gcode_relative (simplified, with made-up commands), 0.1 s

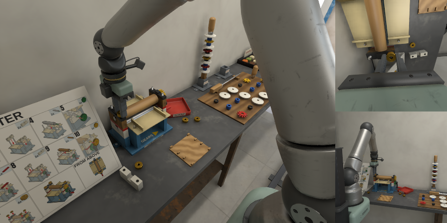R 568 45 177, 0 0 -100, -100 1 0, 25. Base. Camera 111 284 569, 55 -56 -62, -70 -72 2

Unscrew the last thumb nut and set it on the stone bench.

G91 G1 X0.0 Y0.0 Z0.0 A0.1 B0.2 C11.8 S0.0
